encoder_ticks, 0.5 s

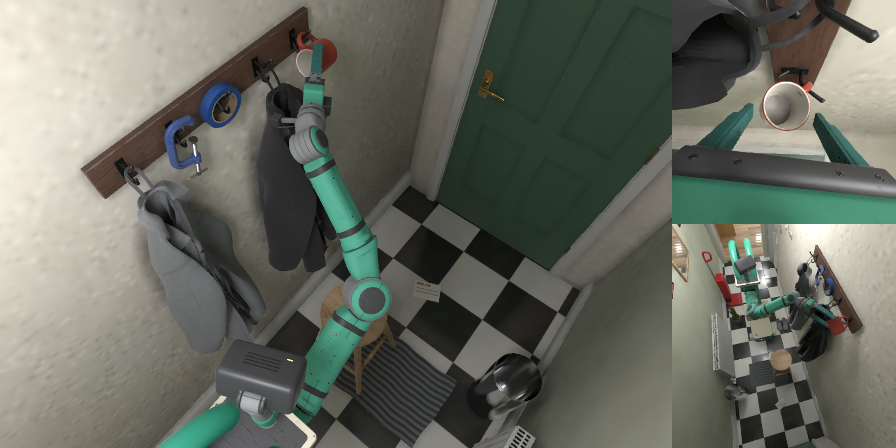R joints 4 110 -56 68 -129 52 -47, 802 443 1649, 80 60 -3, 9 -8 99, 103. Camera 81 -221 2482, 39 33 -86, 63 -77 -1
2096,3305,1413,2822,577,2641,1512,103

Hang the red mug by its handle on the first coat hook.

2231,3286,1468,3039,593,2721,1593,120
